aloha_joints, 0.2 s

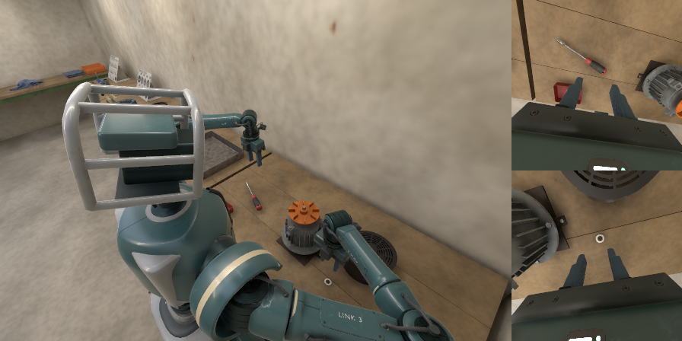R joints 74 56 -87 119 -103 85 -116, 382 -212 127, 0 1 -100, 0 -100 -1, 40. L joints 103 54 -99 98 -82 90 -137, 477 276 258, 1 -1 -100, 0 -100 1, 50. Torso joints 442. Base. Camera -29 -423 869, 46 64 -61, 76 -64 -10
[1.803, 0.948, -1.730, 1.711, -1.433, 1.564, -2.388, 0.46, 1.287, 0.971, -1.524, 2.083, -1.796, 1.480, -2.021, 0.36, 0.442, 0.000, 0.000, 0.000]

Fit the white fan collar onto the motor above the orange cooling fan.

[1.801, 0.948, -1.731, 1.712, -1.435, 1.563, -2.387, 0.46, 1.187, 0.966, -1.592, 2.025, -1.916, 1.362, -2.041, 0.36, 0.443, 0.000, 0.000, 0.000]
